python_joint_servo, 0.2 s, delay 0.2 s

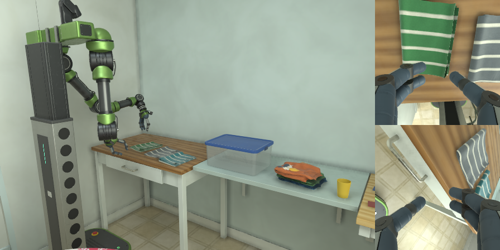R joints -55 -17 111 -1 -85 83, 335 -22 860, 64 -23 -74, 62 -43 66, 36, tips 0 -27 145, 12 26 147, -12 26 147. L joints -7 32 67 40 -97 93, 645 80 949, 3 1 -100, -17 -99 -1, 36, tips 0 27 146, 12 -26 147, -12 -26 147. Torso joints 718. Base. Camera -814 -1507 1400, 77 61 -20, 62 -79 -2
right.servo_j([-0.959, -0.303, 1.930, -0.020, -1.491, 1.448])
right.gripper.move(0.036)
right.move_thumb(0.000, -0.027, 0.145)
right.move_index(0.012, 0.026, 0.147)
right.move_middle(-0.012, 0.026, 0.147)
left.servo_j([-0.127, 0.554, 1.166, 0.691, -1.693, 1.617])
left.gripper.move(0.036)
left.move_thumb(0.000, 0.027, 0.146)
left.move_index(0.012, -0.026, 0.147)
left.move_middle(-0.012, -0.026, 0.147)
torso.move(0.718)
base.move(0.000, 0.000, 0.000)

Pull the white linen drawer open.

right.servo_j([-1.090, -0.282, 1.820, -0.167, -1.427, 1.268])
right.gripper.move(0.039)
right.move_thumb(0.000, -0.028, 0.145)
right.move_index(0.012, 0.028, 0.147)
right.move_middle(-0.012, 0.027, 0.147)
left.servo_j([-0.019, 0.622, 1.059, 0.694, -1.728, 1.534])
left.gripper.move(0.039)
left.move_thumb(0.000, 0.028, 0.146)
left.move_index(0.012, -0.028, 0.147)
left.move_middle(-0.012, -0.027, 0.147)
